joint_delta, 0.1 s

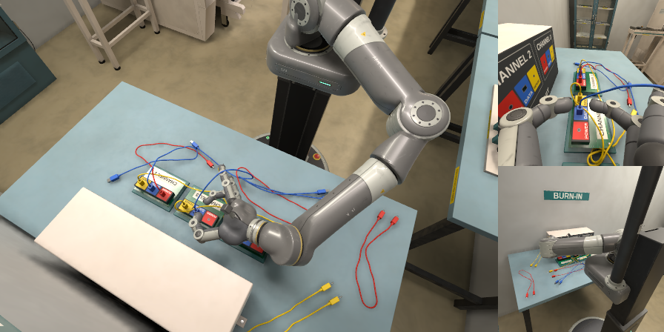R joints -62 99 -70 88 -140 -69 31, 596 -89 127, -5 -93 -35, -100 5 1, 26, tips 0 -26 157, 30 122 159, 0 24 160, -30 125 157. Torso joints 902. Base. Camera 778 136 839, -44 -20 -87, -43 90 1

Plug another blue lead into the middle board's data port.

R498495500499502496501498t500500500i500502498m500498499r500500500 B500500500
